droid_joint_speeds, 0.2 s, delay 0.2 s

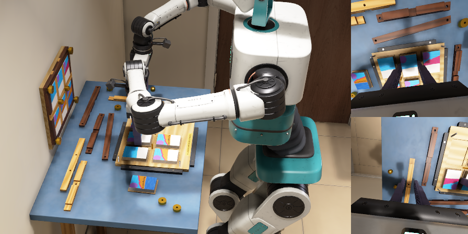R joints 78 50 -89 104 -99 85 -124, 452 -239 58, 0 0 -100, 4 100 0, 31. L joints 80 11 -95 86 -98 83 77, 432 0 32, -4 1 -100, 0 -100 -2, 54. Torso joints 307. Base. Camera 175 1424 1207, 8 -79 -60, -99 -11 1

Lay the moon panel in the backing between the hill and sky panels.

[0.00, 0.00, 0.00, 0.00, 0.00, 0.00, 0.00, 0.76, 0.02, 0.04, -0.05, 0.18, -0.17, -0.06, 0.17, 0.66, 0.000, 0.000, 0.000, 0.00]
